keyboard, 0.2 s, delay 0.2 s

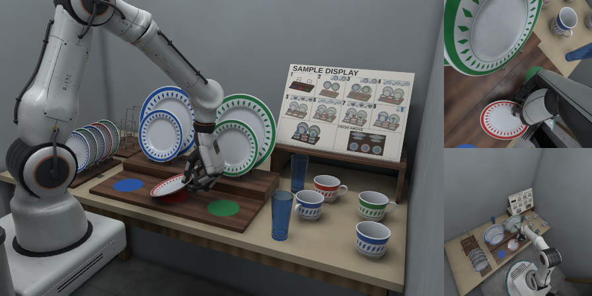R -101 532 1113, -63 76 17, 73 65 -21, 0, tips 21 58 175, 33 75 178, 9 76 177, -14 60 80, -31 59 72. Base. Camera 1367, 0 35 94, 100 -1 0

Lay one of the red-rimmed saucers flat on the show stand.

> f6 thumb -4 -26 14 index 3 13 7 middle 1 11 6
